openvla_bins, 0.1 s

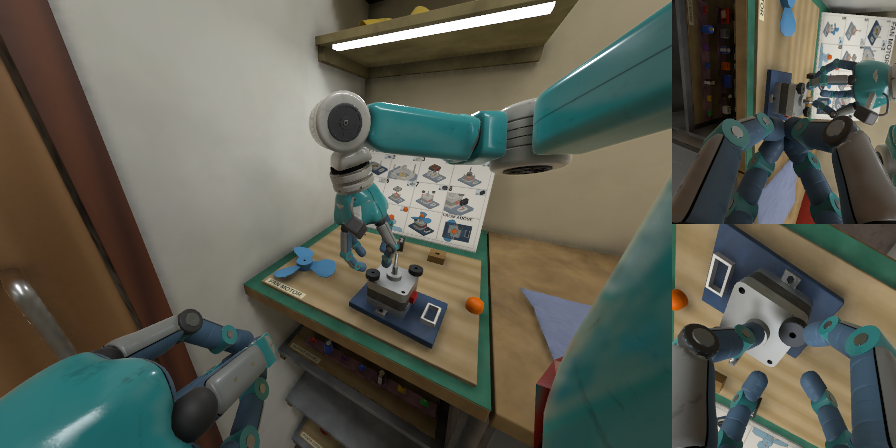R 63 53 381, 28 85 44, -60 -20 77, 41, tips 0 -27 123, 27 0 123, 0 27 123, -27 0 123. L -64 96 161, 22 7 97, -54 -82 18, 3, tips 0 8 122, 7 0 122, 0 -8 123, -7 0 122. Base. Head -44 24. Camera 1231, 0 -91 -41

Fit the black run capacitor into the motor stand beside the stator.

131 121 131 129 128 133 83 128 128 128 128 128 128 128 128 128 128 128 128 128 128 128 128 128 128 0 128 128 128 128 128 128 128 128 128 128 128 128 128 128 128 128 128
